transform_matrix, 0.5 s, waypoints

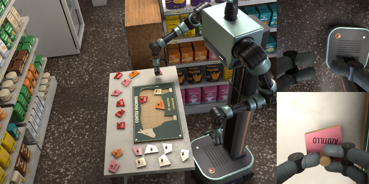R 311 -492 887, 1 -1 -100, 31 95 0, 3, tips 0 -11 129, 12 9 131, -12 9 130. L 248 257 899, 0 0 -100, 0 -100 0, 18, tips 0 18 129, 12 -17 131, -12 -17 131. Base. Camera 851 1121 2375, -16 -69 -70, -93 33 -12
right matrix: -0.950 0.313 0.007 0.311 0.313 0.950 -0.007 -0.492 -0.009 -0.004 -1.000 0.887; gripper: 0.003; thumb: 0.000 -0.011 0.129; index: 0.012 0.009 0.131; middle: -0.012 0.009 0.130
left matrix: 1.000 -0.002 0.003 0.248 -0.002 -1.000 0.005 0.257 0.003 -0.005 -1.000 0.899; gripper: 0.018; thumb: 0.000 0.018 0.129; index: 0.012 -0.017 0.131; middle: -0.012 -0.017 0.131
base: 0.000 0.000 0.000

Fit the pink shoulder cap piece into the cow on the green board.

right matrix: -0.947 0.321 0.002 0.311 0.321 0.947 0.006 -0.492 0.001 0.006 -1.000 0.887; gripper: 0.002; thumb: 0.000 -0.010 0.129; index: 0.012 0.009 0.130; middle: -0.012 0.007 0.129
left matrix: 1.000 -0.002 0.000 0.248 -0.002 -1.000 -0.004 0.257 0.000 0.004 -1.000 0.900
base: 0.002 0.001 0.008
